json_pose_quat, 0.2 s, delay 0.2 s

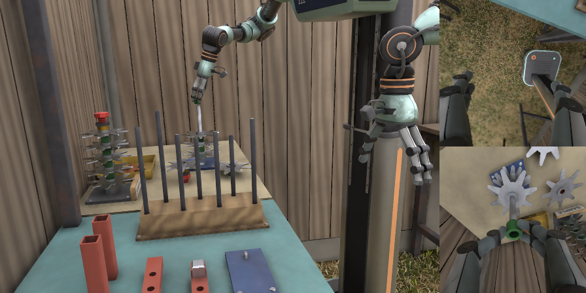R 369 -405 270, 28 -18 -94, 54 84 1, 16, tips 0 -17 144, 12 15 146, -12 17 146. L 203 362 188, 0 0 -100, 0 -100 0, 126, tips 0 75 145, 12 -74 147, -12 -74 147. Base. Camera 755 866 422, -33 -91 -25, -93 36 -5
{"right": {"position": [0.369, -0.405, 0.270], "rotation": [0.163, 0.279, 0.945, -0.044], "gripper": 0.016, "thumb": [0.000, -0.017, 0.144], "index": [0.012, 0.015, 0.146], "middle": [-0.012, 0.017, 0.146]}, "left": {"position": [0.203, 0.362, 0.188], "rotation": [0.002, 1.000, 0.001, -0.001], "gripper": 0.126, "thumb": [0.000, 0.075, 0.145], "index": [0.012, -0.074, 0.147], "middle": [-0.012, -0.074, 0.147]}, "base": [0.000, 0.000, 0.000]}

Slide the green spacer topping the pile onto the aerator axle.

{"right": {"position": [0.368, -0.405, 0.263], "rotation": [0.164, 0.279, 0.945, -0.045], "gripper": 0.001, "thumb": [0.000, 0.001, 0.137], "index": [0.012, 0.001, 0.140], "middle": [-0.012, 0.002, 0.140]}}
